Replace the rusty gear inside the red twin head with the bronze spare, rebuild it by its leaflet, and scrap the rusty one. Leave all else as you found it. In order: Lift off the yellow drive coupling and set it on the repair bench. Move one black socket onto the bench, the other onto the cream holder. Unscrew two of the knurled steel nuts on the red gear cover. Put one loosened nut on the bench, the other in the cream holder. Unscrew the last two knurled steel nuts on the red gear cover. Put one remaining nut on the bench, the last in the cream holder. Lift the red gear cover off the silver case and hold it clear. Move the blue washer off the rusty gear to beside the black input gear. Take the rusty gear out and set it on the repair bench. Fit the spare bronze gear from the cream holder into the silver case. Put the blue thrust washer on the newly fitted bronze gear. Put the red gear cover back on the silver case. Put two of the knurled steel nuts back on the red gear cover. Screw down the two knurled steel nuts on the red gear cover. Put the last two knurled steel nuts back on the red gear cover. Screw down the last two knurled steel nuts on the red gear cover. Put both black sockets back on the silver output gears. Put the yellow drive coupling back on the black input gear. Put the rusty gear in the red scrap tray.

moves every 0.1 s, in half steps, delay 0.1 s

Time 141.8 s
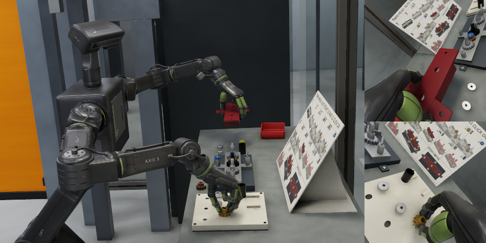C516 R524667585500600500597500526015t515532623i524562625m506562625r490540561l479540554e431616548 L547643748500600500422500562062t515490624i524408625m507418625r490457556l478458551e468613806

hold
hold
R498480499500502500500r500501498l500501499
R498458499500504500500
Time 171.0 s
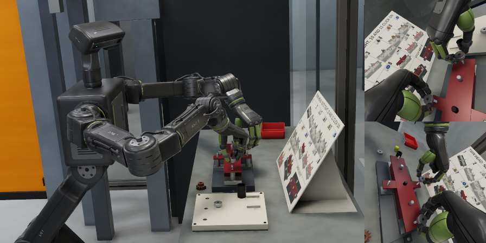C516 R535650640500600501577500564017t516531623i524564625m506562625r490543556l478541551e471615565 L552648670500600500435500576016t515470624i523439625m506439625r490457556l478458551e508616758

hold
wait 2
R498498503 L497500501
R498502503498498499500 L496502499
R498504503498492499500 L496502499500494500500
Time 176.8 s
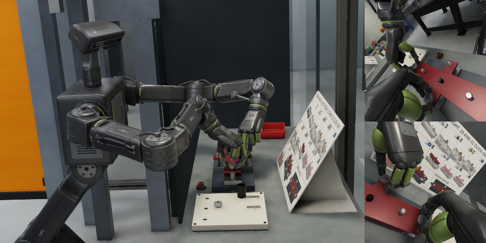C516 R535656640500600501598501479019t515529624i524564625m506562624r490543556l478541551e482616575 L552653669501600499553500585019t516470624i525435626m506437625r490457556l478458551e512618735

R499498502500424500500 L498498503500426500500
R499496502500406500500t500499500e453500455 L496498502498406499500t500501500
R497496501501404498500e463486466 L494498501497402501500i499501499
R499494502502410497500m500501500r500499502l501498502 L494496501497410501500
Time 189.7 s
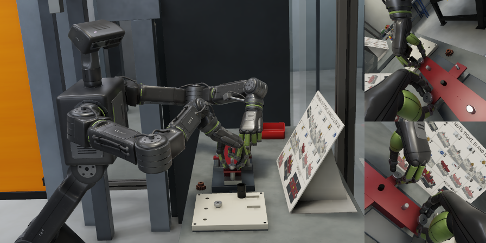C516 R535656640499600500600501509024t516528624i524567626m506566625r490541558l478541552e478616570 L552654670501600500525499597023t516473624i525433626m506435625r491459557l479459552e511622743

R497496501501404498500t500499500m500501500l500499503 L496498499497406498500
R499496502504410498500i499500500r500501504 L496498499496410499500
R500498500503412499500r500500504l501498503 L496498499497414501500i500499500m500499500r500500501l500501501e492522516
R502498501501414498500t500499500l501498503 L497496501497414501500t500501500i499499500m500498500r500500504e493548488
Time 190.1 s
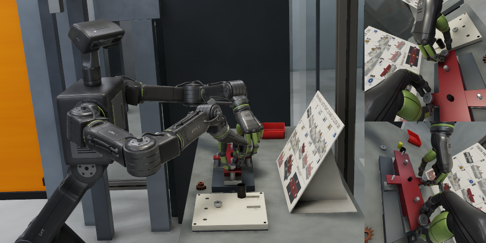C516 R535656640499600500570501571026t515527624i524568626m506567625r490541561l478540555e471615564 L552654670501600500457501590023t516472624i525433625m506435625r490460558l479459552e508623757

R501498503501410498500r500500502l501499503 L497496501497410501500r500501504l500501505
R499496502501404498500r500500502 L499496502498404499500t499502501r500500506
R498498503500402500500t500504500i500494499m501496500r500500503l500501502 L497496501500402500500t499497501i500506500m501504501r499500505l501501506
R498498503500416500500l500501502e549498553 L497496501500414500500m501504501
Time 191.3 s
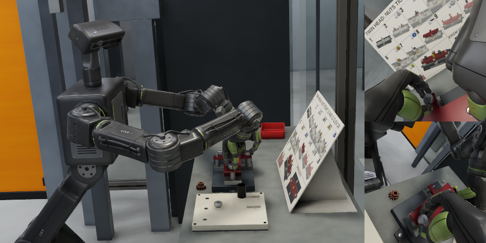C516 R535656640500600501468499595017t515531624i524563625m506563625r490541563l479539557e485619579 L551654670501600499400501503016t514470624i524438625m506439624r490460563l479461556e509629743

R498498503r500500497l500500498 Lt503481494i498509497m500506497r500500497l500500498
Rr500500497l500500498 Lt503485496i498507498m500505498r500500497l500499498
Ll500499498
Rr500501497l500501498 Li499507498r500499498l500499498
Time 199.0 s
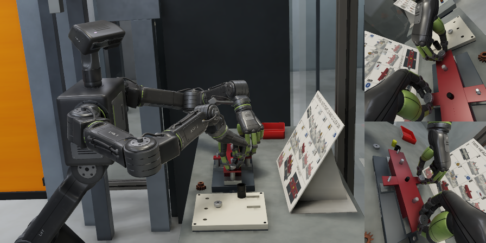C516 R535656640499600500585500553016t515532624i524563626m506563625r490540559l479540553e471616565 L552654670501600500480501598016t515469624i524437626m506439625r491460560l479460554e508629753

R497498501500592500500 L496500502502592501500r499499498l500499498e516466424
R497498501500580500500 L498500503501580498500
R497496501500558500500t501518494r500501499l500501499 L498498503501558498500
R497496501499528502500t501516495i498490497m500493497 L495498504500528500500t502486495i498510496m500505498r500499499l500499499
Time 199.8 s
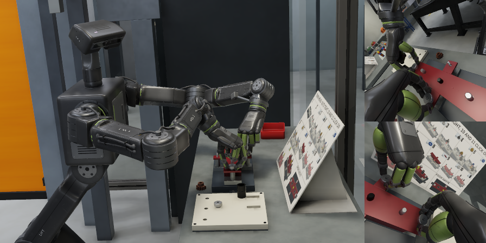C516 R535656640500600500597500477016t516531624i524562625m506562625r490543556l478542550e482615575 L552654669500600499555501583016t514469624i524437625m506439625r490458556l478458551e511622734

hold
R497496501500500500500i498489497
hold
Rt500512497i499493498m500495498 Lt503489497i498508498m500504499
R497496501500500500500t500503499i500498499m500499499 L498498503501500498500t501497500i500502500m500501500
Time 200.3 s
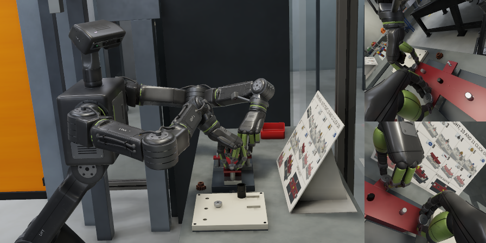C516 R535656640500600500597500477016t516531624i524563626m506562625r490543556l478542550e482615575 L552654669500600498555501583016t514469624i524437625m506439625r490458556l478458551e511622734

R497498501500492500500t500498500i500502500m500502500 L497498505502492497500t500501500i500498500m500498500
R497498501500468500500t500497500i500504500m500504500 L497500505502468497500t500503500i500497500m500497500
R499496502500440500500t500497500 L498500503500440500500m500497500
R498498503500416500500 L498500503500416500500t500502500i500498500m500498500
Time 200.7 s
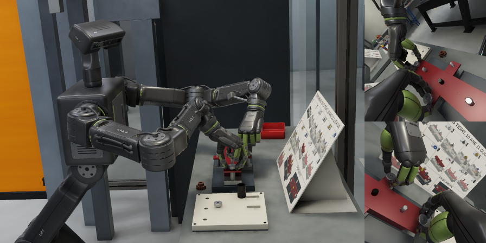C516 R535656640499600500600501493022t516528624i524566626m506565625r490543556l478542550e480616573 L552654670501600500542500591021t514471624i524434625m506435625r490458556l478458551e511623737

R499498502500404500500t500498500m500501500r500499502l500499501e457494460 L498498503498402499500
R500498500501406498500t499499500m500501500r500498504l500499503 L497496501497404498500m500499500r500500501l500500501
R502496501501410498500t499499500i500501500r500499503 L496496499496412499500r500501502e486524536
R501496503503412499500r500499506l501499505 L497498501497414501500t501501500m500499500r500500503l500502504e488538507
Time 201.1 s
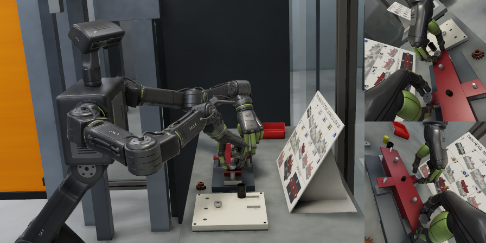C516 R535657640499600499582501558026t516526624i524567626m506567625r490542558l478541552e472615565 L552654670501600500473500596024t514473624i524433625m506434625r490458557l478458551e508629753

R501498503503414499500r500499505l501499503 L499498502498412499500r500501503l500501503
R501498503501412498500r500500504 L497496501498412499500m500499500l501502505
R499498502501406498500r500500502l500500502 L497496501498406499500r500501506l500500503
R499498502501404498500t500505500i500494500m501496501r500499503l500499504e549506549 L497496501497402501500t501496500i500505500m500504500r500501506l501501505
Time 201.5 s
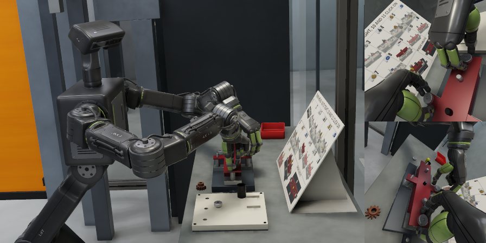C516 R535656640499600500528500596027t515526624i524568626m506567625r490541564l479540556e474618567 L551654670501600499420501559026t514474624i524433625m506433625r490459560l478460556e506634753

R498498503500414500500 L497496501500412500500e512490446
R498496503500430500500t500505500i500494500m500495500 L497496501500432500500i500506500m500505500
R499496502501460498500t500501499i499498499m500499499 L499496502500460500500t500501500i499501499m501505500
R499500502498490499500t500508497i499496498m500496498r500501498l501501499 L496500502502490501500t501493499i499504499m500502499l500500499
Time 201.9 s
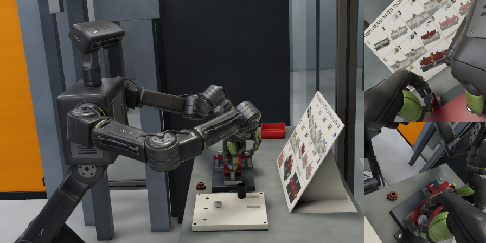C516 R535656641499600501470499595019t516529625i524563626m506563626r490540566l478539560e484618578 L551654670501600499400501505020t515472624i524437626m506437625r490460566l479461560e508633743

R499498502498524499500t501516495i498492497m500494497r500500497l501500497 L496498502502524501500t502485496i499506498m500504498r500500497l500500497
R499498502498554499500t501520494i498490497m499492497l501500497 L499498502502554501500t502482495i499509498m499505497l501500497
R497496501500580500500t501519494r500500497l501500497 L499500502502578501500t501487496i499508498m500504498r500500497
R497496501500594500500i498490497m500492497r500500497l501500497 L499500502500594500500t501487496i498509497m500505498r500500497l501499497
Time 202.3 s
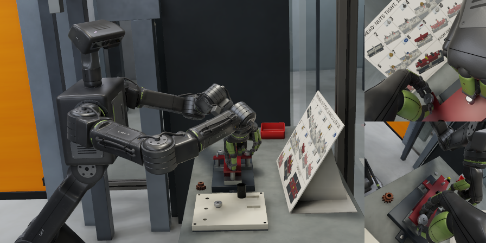C516 R535656640500600500496500600016t515531624i524563625m506562625r491540564l479539557e481618575 L551654670501600500405500530017t515470624i524437626m506438625r490460563l479461557e508633746

R499498502500594500500m500492497 L499500502500596500500t502485496i498510497m500506498
R499496502500590500500r500500497l500500498 L499500502500592500500t502483495i498511497m500507498r500500497l500500498
R497496501502588501500i499490497l500500498e480476480 L499500502500588500500t502481494i498512496m500508497r500500497l500500498e503482509
R497498501502586501500r499500497e491496492 L499500502500586500500l500500498
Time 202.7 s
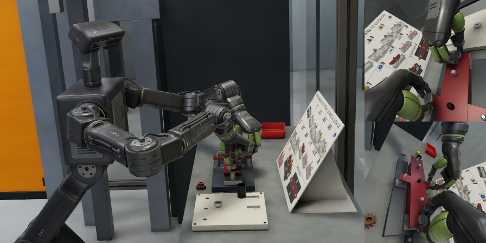C516 R535656640499600500561501579016t515531624i523563625m506562625r491540560l479539554e472616565 L552654670501600500447501585016t515469624i524437626m506439625r490460560l479460554e506633754

R497498501500586500500r499501498l500501498e507518507 L498500503500586500500r500499498l500499498
R499498502500592500500 L498500503502590501500l500499498
R498498503500596500500 L498500503503594499500
R499496502500588500500r500501499l500501499 L496500502501588498500t502482494r499499499l500499499
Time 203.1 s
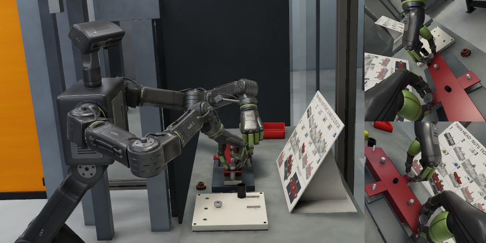C516 R535657640499600501597500524016t515531624i524562625m506562625r490540558l479540552e473617566 L552654670501600500511500599016t515469624i524437626m506439625r491459558l479459552e509629749

R499496502500576500500t502516495i498491497m500493497 L498500503500576500500t502484495i499511497m500507497e512460427
R499498502500550500500t501507498i499496499m500497499 L498500503502550501500t501493498i499505499m500503499
R499498502499520502500t500499500i500501500m500501500r500499501l500499501 Lt500501500i500499500m500499500r501501501l500501500
R497498501497486501500t500498500i500503500m500503500 L498500503501484498500t500503500i499497500m500498500
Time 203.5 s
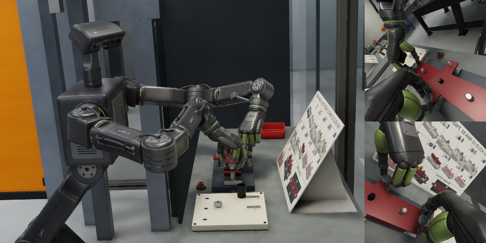C516 R535656640500600501597500477017t514530624i524562625m506562625r490541557l478541551e481617574 L552654669500600499555501584017t515470624i524436626m506438625r490459557l478458551e511622734

R497498501498454499500t500497500i500504500m500504500 L497500505501454498500t500504500i500496500m500496500
R499498502500428500500 L497500505499428497500
R498498503500408500500 L498498503498408499500t500501500
R499496502500402500500i500501500m500501500r500500502l501500502e460488462 L497496501497404501500
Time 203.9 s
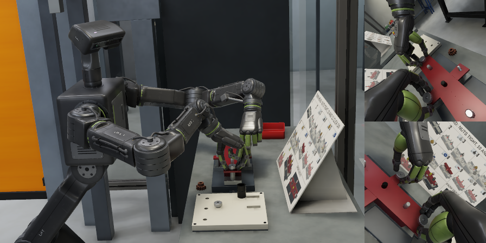C516 R535657640499600500599501517024t514527624i524566625m506566625r490540558l478540552e477618570 L552655670501600500517499598025t514473624i524432626m506434625r491460558l478460551e510626744

R499496502501408498500i500501500m500501500l501499503 L496496499497408498500
R500496500503412499500l501499503 L496498499497414498500m500499500r500500502l501500502e487524527
R500498500503412499500r500500502l500500503 L497498501497414501500t500501500l501502503e488538500
R501498503503414499500t501499500l500500503 L499496502497412501500r499499504l500501505
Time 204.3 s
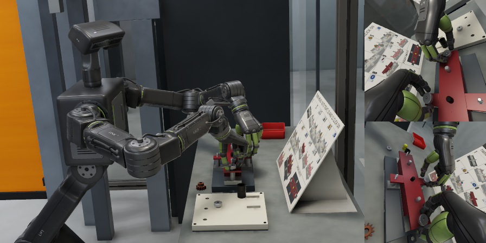C516 R535656640499600499565501576026t514527624i524567625m506567625r490540560l479539555e471616565 L551655670501600500451501587025t514473624i524432626m506433625r491460559l479460552e507631755

R501498503501410498500r500500502l500500503 L497496501498408499500m500499500r499500503l500501503
R501498503501402498500r500500502 L497496501500402500500r500501503l500500502
R498498503500408500500t500504500i499495500m500496500r500500504l500500502 L497496501500408500500t501496500i500507499m500504500r500501504l500500504e512492448
R498498503500422500500 L497496501500422500500r500500504
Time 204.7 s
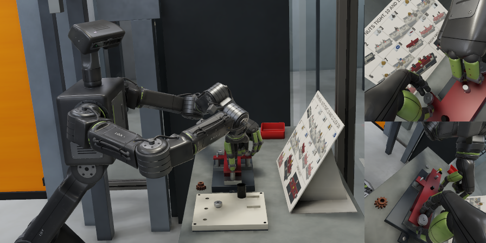C516 R535657640499600500493499600025t515527624i524567625m506567625r490540564l479539559e481620574 L551655670501600499404501527025t515473624i524434626m506433625r491460564l478461557e507634747

R498496503499446497500i500495500m500495500 L497496501500446500500m500505500
R498496503499474497500t500499500i500500499m500495500 L497498501501474498500t500502500i499500500m500505500
R497498501498506499500t500503499i500498499m500499499 L496498502501506498500t501496499i499502499m500501499l501500500
R497498501499540502500t501511497i499494498m500497498r500501498l501501498e478494471 L496498502502540501500t502488497i499506498m500503498r500500497l501500498
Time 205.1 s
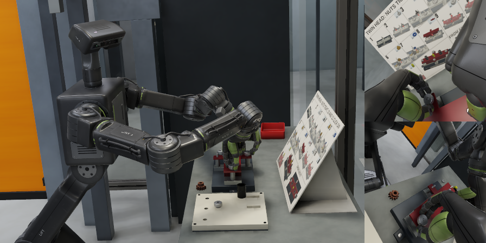C516 R535656641500600500471500596020t515528624i524564625m506562625r490540566l478539560e484620578 L551654670502600499400502506020t515472624i524436625m506438625r490460566l478461560e508633743

R498498499499570502500t501514496i499493498m500496497r500500497 L498498503502570501500t502486496i499507498m500505497
R497496501500592500500t502514497m500494498r500500497l501500497 L497498501502592501500t501487497i499508498r500500497l501500497e492494557
R497496501501600498500r500500497l500500498 L497498501502600501500t500488497r500500497l501500497
R497496501501594498500t503514496i499492498m500493498r500500497l500500498 L499498502500594500500t500487496i498510497m500506497r500500497
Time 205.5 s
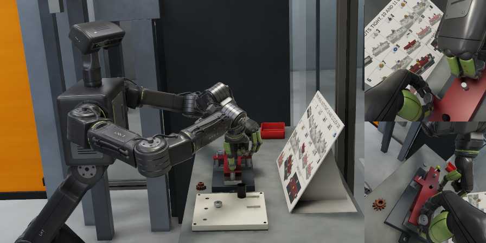C516 R535657640499600500524501597017t515531624i524563625m506563625r490540563l479539557e477618570 L551654670501600501417500556017t516469624i524436625m506438624r490460563l479461557e507633751

R497498501500588500500t503516495i498491498m499492497r500500497l500500498 L499500502499590502500t500485495i498511497m500507497r500500497l500500498e499490516
R496498502500586500500t503517494i498490497r500500497l501501498 L499500502499586502500t500484495r500500497l500500498
R496498502502586501500l501501498e502498501 L498500503500586500500l500500498
R496498502502588501500r500501497l500501498 L498500503500590500500r500499497l500499498
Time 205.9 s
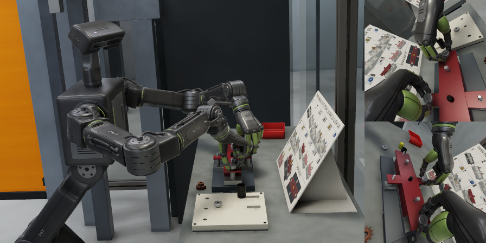C516 R535657640500600500579500561016t515531624i524563625m505562625r490540559l479540554e471615564 L552654670501600500470500595016t516469624i524437625m506438624r491460559l479461554e507630754

R498498503500596500500 L499500502502594501500
R498498503500594500500l500500498 L499500502502592501500e516464424
R498498503500580500500 L498498503500580500500r499499499l500499499
R499498502499560502500t503510497i499494498m500495498l500500499 L498498503500560500500t500490497i499507498m500504498
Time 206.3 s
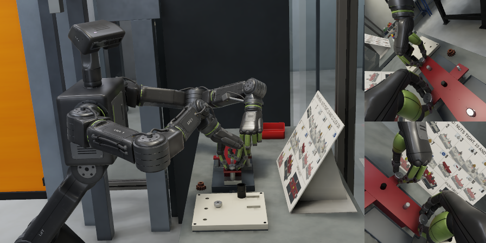C516 R535657640500600501600500497016t513531623i524563625m505562625r491541557l479541552e477615569 L552654670501600500537500593016t515469624i524437625m506438624r491459557l479460552e510626742

R499496502499532502500t501502500i500499500m500499500l500500501 L498498503501532498500t500498500i500501500m500501500r500501500l500501500
R498496503497502501500t501498500i500502500m500502500 L498498503501500498500t500502500i500498500m500498500r501501501l500501501
R498498503497468501500t501497500i500504500m500504500 L497500505500466500500t500503500i500497500m500497500
R499498502499438502500 L497500505500438500500e492526567
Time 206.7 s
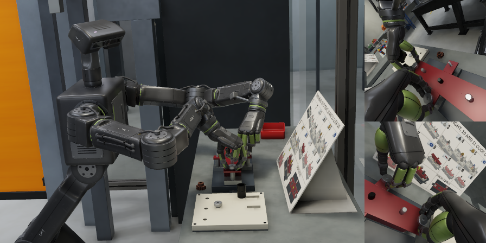C516 R535656640500600500598500483020t513529624i524564625m505563625r491541557l478541552e481615574 L552654669501600500550500587020t515471624i524435626m506436624r491460557l478460552e511622735

R497498501500414500500t501499500 L496498502498416499500
R497498501501404498500m500502500r500499502l500500502e455492459 L496498502498404499500
R499496502501406498500t501499500r500498503l501498503 L497496501497406498500
R500496500501412498500i500501500m501502500r500499506l501498503 L497496501497412498500e488516537
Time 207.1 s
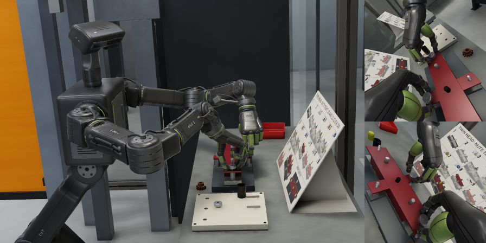C516 R535657640499600499589501545024t514527624i524567625m505566625r491540558l478541553e473614566 L552655670501600500488500599024t515472624i524433626m506434625r491460558l478460553e509628751

R500498500503414499500r500500504l501498503 L497498501497414501500e488536507
R500500500502414501500t501499501l500500502 L497496501497414501500t500501500i500499500r500500502l501500502e492536490
R501498503500412500500r500500502l500500502 L497496501498410499500
R499498504501406498500i499500500 L497496501498404499500m500499500
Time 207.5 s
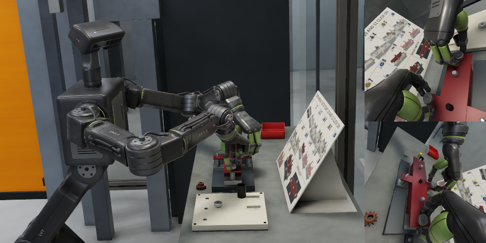C516 R535657640499600500543501590026t515526624i524568625m506568625r491540563l479539557e472615565 L551655670501600499430501571024t515473624i524433626m506434624r491460559l479460554e506634754

R498498503501402498500t500505500i499496501m500496501r499501503l500500502 L497496501498404499500t500497501i500506500m500503501r499500507l500501506e512490453
R498498503501414498500t500506500 L497496501500416500500l500501505
R498498503500434500500t500506500i500495500m500496500 L497498501500434500500t500496501i500507500m500504501
R498498503498464499500t500501500m500497500 L497500501502464501500t500499500i499502500m500501500
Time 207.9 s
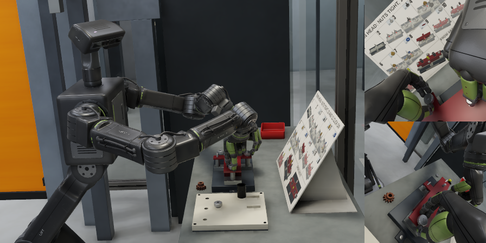C516 R535656640499600501478499598020t515529625i523564626m506564626r490540566l479539559e482618575 L551654670501600499401502513020t515471625i524437626m506437625r490460566l479461559e508633746

R498498503t500507498i500496499m500497499 L496498502502488501500t501491497i499505498m500503498r500500499l500500499
Rt500515495i499493498m500494497r500500497l501501498 Lt502483495i498508497m500507497r500500497l500500497
Rt501521493i498490497m500492496 L498498503t503479493i498511496m500509496l501500497
R499498502500506500500r500500497l501500497 L498498503500508500500t503481493r500500497
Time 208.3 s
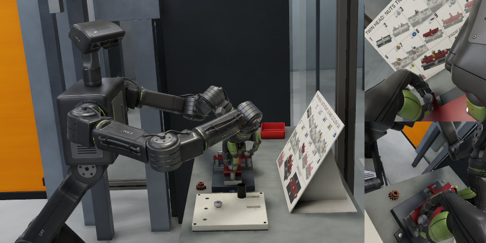C516 R535657640500600501469499595017t516530624i524563626m506562625r490541564l479539558e485618579 L551655670501600499400501502017t515469624i524437626m506437625r490460564l479461557e508633742

R499498502500530500500t500520493i499489497m499491497r500500497l501500498 L498498503500530500500t502487496i498509498m499506498r500500497l501499497e500494526
R499498502498558499500l500500498 L498498503500556500500
R497498501498580499500r500500497l500500498e456492450 L499498502502582501500t501486496i498510497m500506498r500500497
R499498502500594500500 L499500502502596501500t500483495i498512496m500507497r500499497l500500498
